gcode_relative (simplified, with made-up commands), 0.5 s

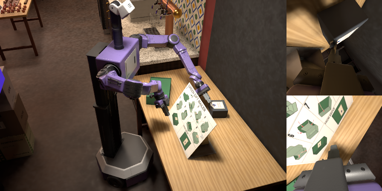R 425 -143 145, 43 -13 -89, -29 -96 0, 0. L 670 123 105, 65 -63 -43, 69 25 68, 0. Base. Camera 712 -1333 1279, -28 73 -62, 94 33 -3

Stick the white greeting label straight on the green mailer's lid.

T2 G91 G1 X-0.3 Y0.1 Z35.8 A0.0 B0.0 C0.0 S0.0
